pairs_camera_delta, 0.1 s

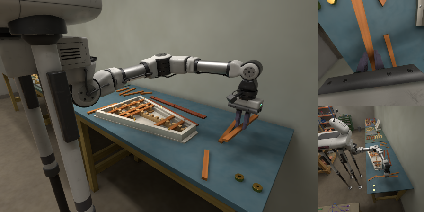R 333 77 734, 2 92 39, -68 -28 68, 18. Base. Camera 468, -1 -92 -39

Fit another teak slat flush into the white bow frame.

position x=-57 y=-14 z=+37 rotation rx=-0.2 ry=-0.6 rz=+0.2 grip=-18 | base forward=+0 left=+0 turn_left=+0.0
